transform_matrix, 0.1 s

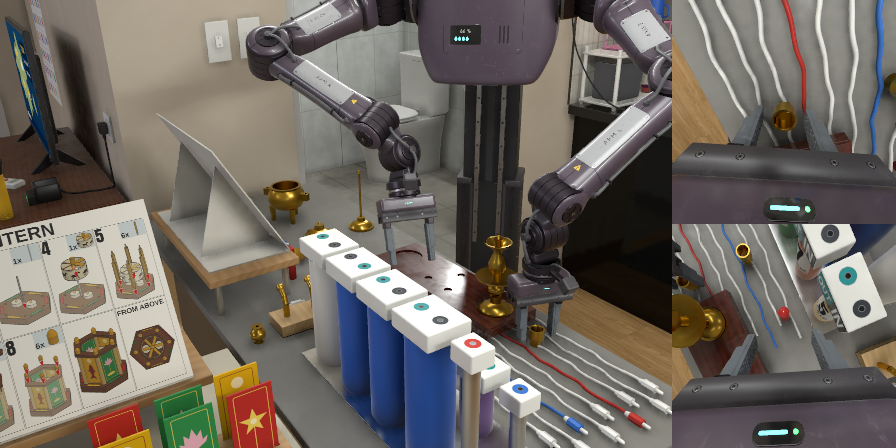R 413 -85 153, 37 21 -91, 50 -87 0, 68. L 428 163 30, -1 0 -100, 50 -87 -1, 50. Base. Camera 1552 199 733, -86 -33 -39, -34 94 -5
right matrix: 0.786 0.499 0.365 0.413 0.454 -0.867 0.206 -0.085 0.420 0.004 -0.908 0.153; gripper: 0.068
left matrix: 0.866 0.500 -0.005 0.428 0.500 -0.866 0.004 0.163 -0.003 -0.006 -1.000 0.030; gripper: 0.050
base: 0.000 0.000 0.000

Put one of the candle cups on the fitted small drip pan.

right matrix: 0.786 0.499 0.365 0.413 0.455 -0.866 0.207 -0.085 0.420 0.004 -0.908 0.153
left matrix: 0.866 0.500 0.002 0.429 0.500 -0.866 0.006 0.162 0.005 -0.005 -1.000 0.028; gripper: 0.010
